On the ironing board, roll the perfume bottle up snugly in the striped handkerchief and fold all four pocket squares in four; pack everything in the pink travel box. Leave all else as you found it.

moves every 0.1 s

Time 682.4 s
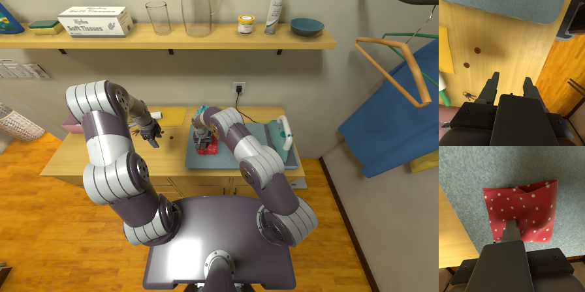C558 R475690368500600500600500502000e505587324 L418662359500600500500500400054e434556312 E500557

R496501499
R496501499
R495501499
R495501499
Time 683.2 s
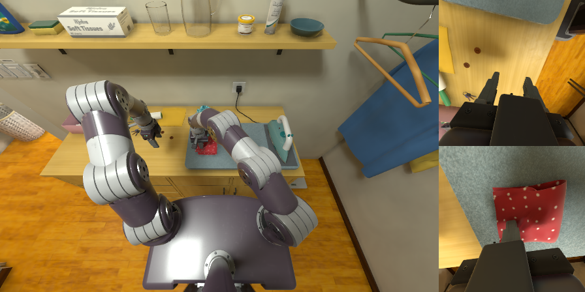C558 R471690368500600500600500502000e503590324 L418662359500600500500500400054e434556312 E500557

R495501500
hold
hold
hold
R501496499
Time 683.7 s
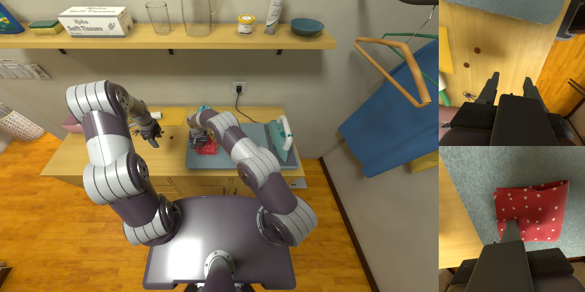C558 R469690369500600500600500502000e502591324 L418662359500600500500500400054e434556312 E500557

R501492499
R501489499500500501500
R501487500
R502486502
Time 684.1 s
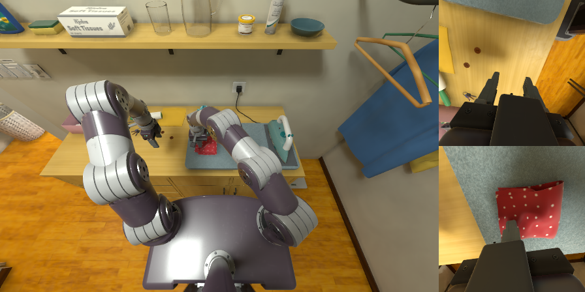C558 R470687369499600500600501502000e503588323 L418662359500600500500500400054e435556311 E500557

R503486505
R504485509
R504484512
R504485513
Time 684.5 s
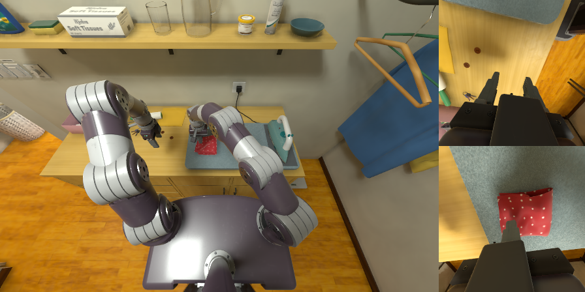C558 R471680373499600500600501502000e505586324 L418662359500600500500500400054e434556311 E500557

R504487512
R505489510
R504493505
hold
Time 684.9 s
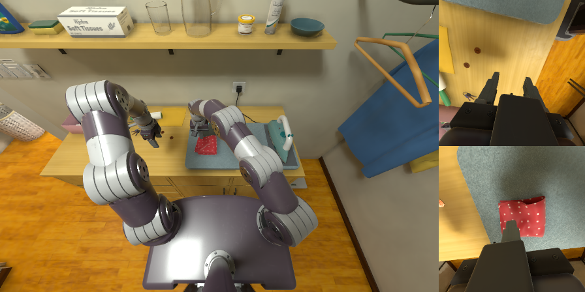C558 R472676377499600500600501502000e506586326 L418662359500600500500500400054e434556311 E500557

hold
hold
hold
R511492494500500500530 L503499499
R522486490 L504499499
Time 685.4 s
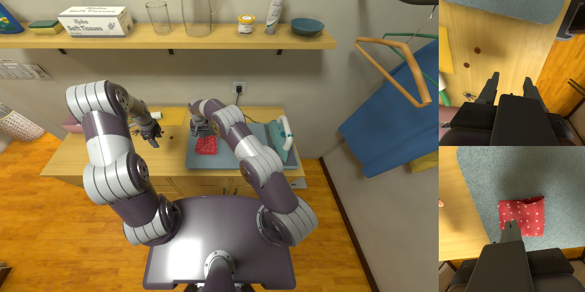C558 R474675376500600500600500502018e507584325 L418662359500600500500500400054e435556311 E500557

R528483488 L507499498500501500500
R529484487 L510500498
R529485486 L512501499
R529486486 L513501499
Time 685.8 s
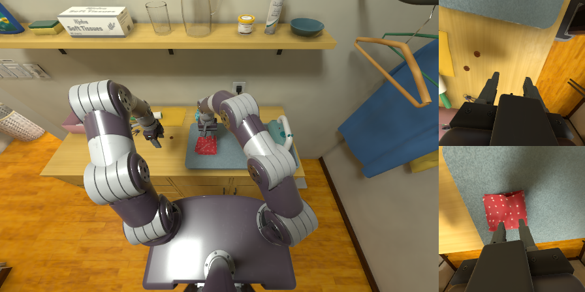C558 R485669371499600500600501502030e513571322 L421663359500600500499500400054e436556312 E500557

R529486485 L515501499
R530487484500500499516 L516501499
R532488483 L519501499
R533488482 L523502499
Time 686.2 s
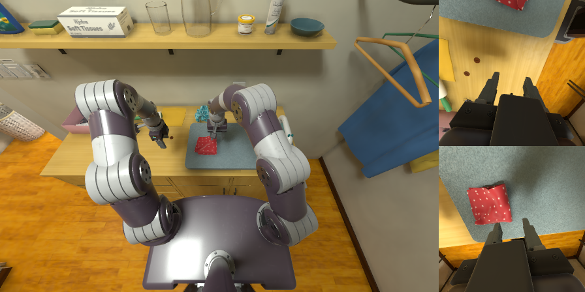C558 R497664365499600501600501502046e521561317 L428663359500600500499500400054e439555312 E500557

R534488481 L528504499
R535489479 L532506500
R536490479 L535507500
R535491480 L535507500500500499500
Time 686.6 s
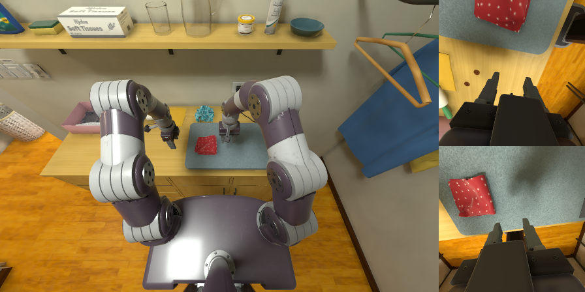C558 R511659357499600501600501502046e529552311 L441666359499600500499500400054e446556314 E500557

R532492482 L534508500
R530493484499500499500 L533508500
R528494486 L530508501
R527495488 L528509501
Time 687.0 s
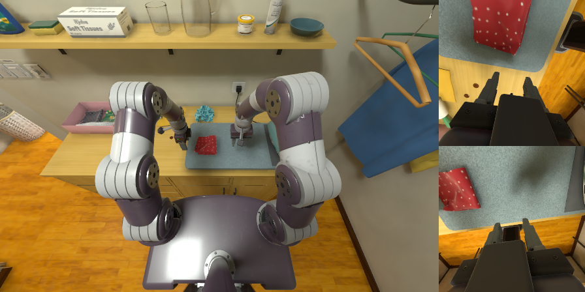C558 R524657351500600500600500502046e536547305 L454670360500600500499500400054e453558316 E500557

R525496489 L527509500
R524497490 L527509500
R523497490 L526510500
R522496491 L525511500
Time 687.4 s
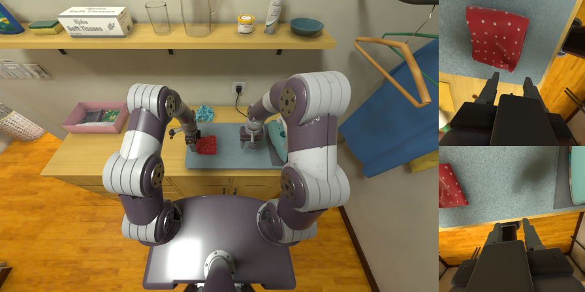C558 R534655347500600500600500502046e541545302 L466674360500600500499500400054e459562318 E500557

R521496492 L524511500
R519498493 L524511500
R517499495 L523512500
R515499496 L521512501
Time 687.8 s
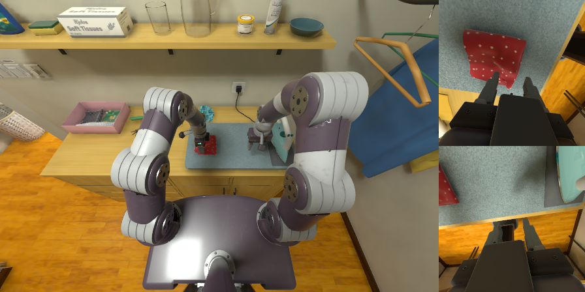C558 R542655344500600500600500502046e544543300 L476680360500600500499500400054e466566321 E500557

R510499497 L513507500
hold
hold
hold
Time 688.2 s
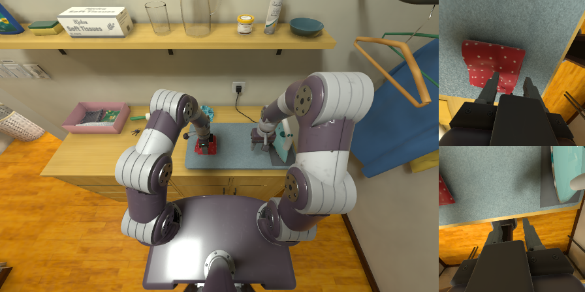C558 R545655344500600500600500502046e546543300 L479682360500600500499500400054e468568321 E500557

hold
hold
L499500500
R499499499
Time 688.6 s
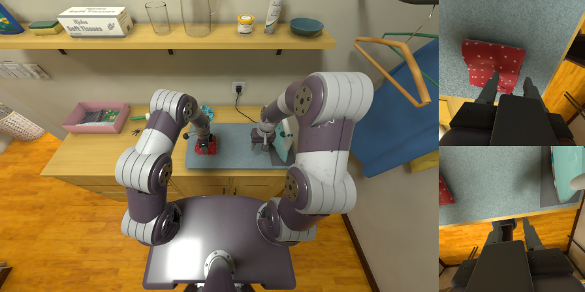C558 R545655344500600500600500502046e545543300 L479682361500600500499500400054e468568321 E500557

hold
L499499499
hold
hold
L500503500
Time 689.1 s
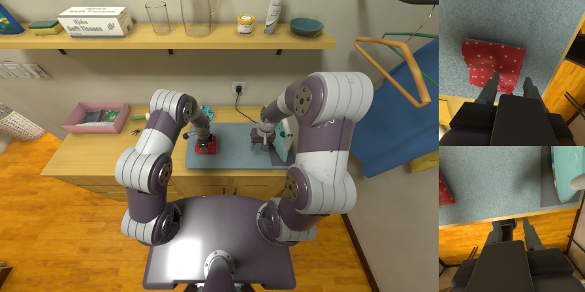C558 R545654344500600500600500502046e545543300 L479682361500600500499500400054e468568321 E500557

L500508500501500500500
L500511500502499500500
L499511500502499500500
L499510499502500501500
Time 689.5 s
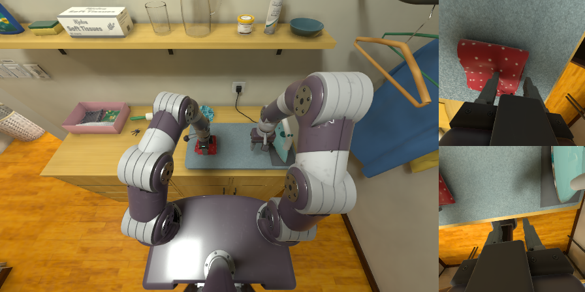C558 R545654344500600500600500502046e545543300 L479687361500600502500502400054e468571323 E500557

L500509499503500500500
L500505499502500500500
hold
L500499499
hold
L500500499
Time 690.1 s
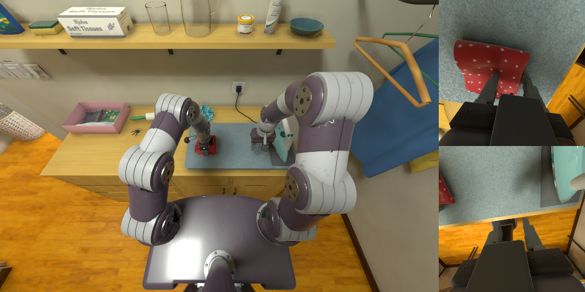C558 R545654344500600500600500502046e545543300 L479689361500600504500504400054e469572323 E500557

L500501499
L500503500
L499504500
L499504499
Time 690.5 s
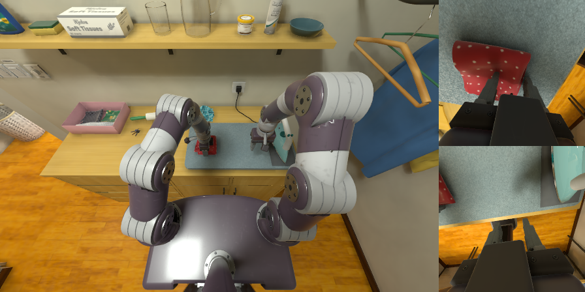C558 R545654344500600500600500502046e545543300 L479690361500600504500504400054e469574324 E500557

L500504499
L500504499
hold
L500504500500500500493
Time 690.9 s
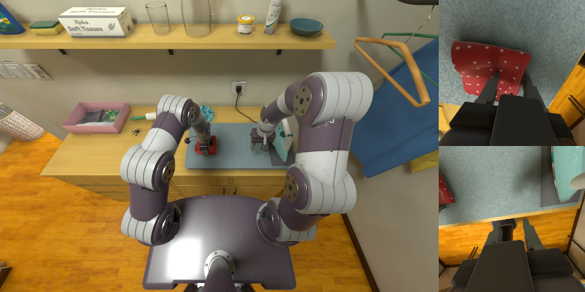C558 R545654344500600500600500502046e546543300 L479691362500600504500504400054e469574325 E500557

L500504501
L499504502500500500493
L499503503
L499503503500500500493
